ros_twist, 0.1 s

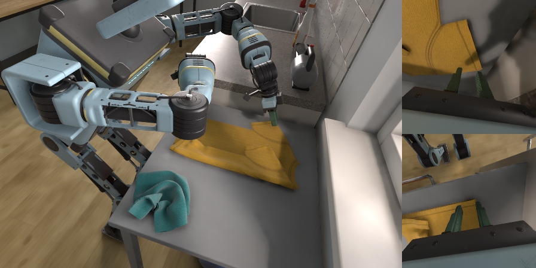R 317 116 830, 0 0 -100, -1 100 0, 31. L 640 205 831, 42 0 -91, -2 100 0, 33. Base. Camera 564 -642 1437, -19 72 -67, 94 32 8

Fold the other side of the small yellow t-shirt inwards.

right_twist: {linear: {x: 0.000, y: 0.002, z: -0.022}, angular: {x: 0.00, y: 0.00, z: 0.00}}
right_gripper: {position: 0.031}
left_twist: {linear: {x: 0.000, y: 0.001, z: -0.019}, angular: {x: 0.00, y: 0.00, z: 0.00}}
left_gripper: {position: 0.033}
cmd_vel: {linear: {x: 0.000, y: 0.000}, angular: {z: 0.00}}
